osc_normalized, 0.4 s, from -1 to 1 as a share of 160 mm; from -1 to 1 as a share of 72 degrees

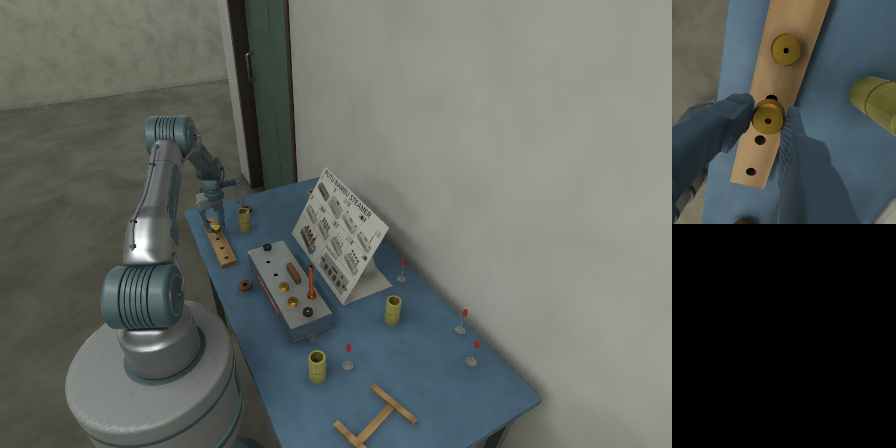R 300 609 74, 0 1 -100, 100 -1 0, 30. Base. Camera 87 -681 1009, 38 70 -60, 88 -47 1

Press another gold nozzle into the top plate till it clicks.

[0.000, 0.004, 0.023, 0.000, 0.000, 0.000, 1.00, 0.000, 0.000, 0.000]
